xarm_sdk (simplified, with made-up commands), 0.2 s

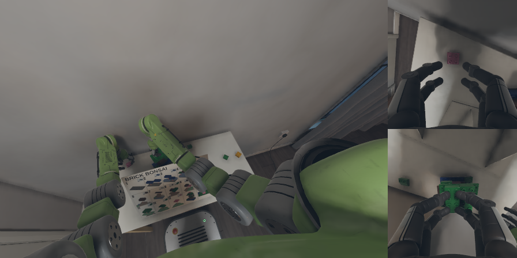R 525 59 175, 1 1 -100, -38 92 1, 9, tips 18 -11 146, 18 14 146, -18 13 147, -18 -12 147. L 562 295 59, 0 0 -100, 34 -94 0, 38, tips 18 27 147, 18 -27 147, -18 -27 147, -18 27 147. Base. Camera 105 -19 909, 57 -17 -81, -29 -96 0
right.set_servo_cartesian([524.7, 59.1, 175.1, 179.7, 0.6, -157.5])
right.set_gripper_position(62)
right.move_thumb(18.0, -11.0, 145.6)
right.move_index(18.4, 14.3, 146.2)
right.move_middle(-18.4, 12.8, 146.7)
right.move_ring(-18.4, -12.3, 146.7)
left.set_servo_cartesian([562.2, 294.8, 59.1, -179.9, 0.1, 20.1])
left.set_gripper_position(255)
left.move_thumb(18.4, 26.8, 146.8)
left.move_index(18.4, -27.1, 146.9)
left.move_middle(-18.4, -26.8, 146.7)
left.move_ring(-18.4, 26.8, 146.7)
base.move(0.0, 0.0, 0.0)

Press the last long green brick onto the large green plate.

right.set_servo_cartesian([523.7, 58.6, 169.5, 179.7, 0.6, -157.5])
right.set_gripper_position(0)
right.move_thumb(18.0, 15.0, 129.6)
right.move_index(18.4, -24.7, 120.2)
right.move_middle(-18.4, -26.7, 120.2)
right.move_ring(-18.4, 27.7, 118.7)
left.set_servo_cartesian([562.3, 294.6, 59.3, -179.8, 0.1, 20.1])
left.set_gripper_position(258)
left.move_thumb(18.4, 27.0, 146.8)
left.move_index(18.4, -27.1, 147.1)
left.move_middle(-18.4, -26.9, 146.9)
left.move_ring(-18.4, 27.3, 146.9)
